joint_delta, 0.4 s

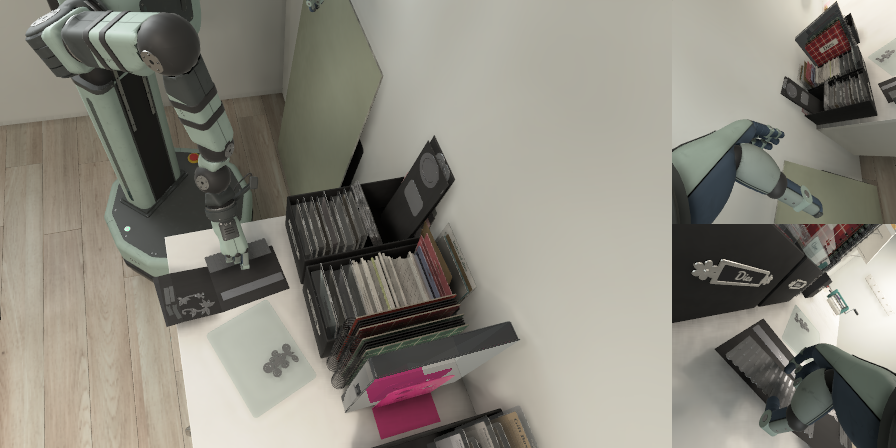R joints 123 1 3 116 28 23 41, 485 -283 29, 1 -2 -100, 80 -60 2, 23, tips 13 14 91, 14 63 91, 5 37 54, -8 35 48. L joints 170 22 68 115 69 -34 1, 378 79 424, 0 0 -100, -100 0 0, 81, tips 13 10 103, 18 -89 104, 3 -89 105, -11 -90 102. Torso joints 717. Camera 797 -655 1031, -15 48 -86, 87 48 12

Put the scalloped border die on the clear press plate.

R503599402431276512165485t500504499i500496499m500500500r500500500
